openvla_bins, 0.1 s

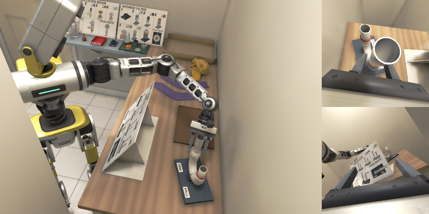R -446 188 909, 99 -14 -9, 10 92 -39, 110. L 154 188 957, -28 96 5, -94 -29 18, 49. Base. Camera 923, 10 -74 -67

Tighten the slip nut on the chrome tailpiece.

128 128 128 128 128 128 255 128 128 128 126 145 143 91 128 128 128
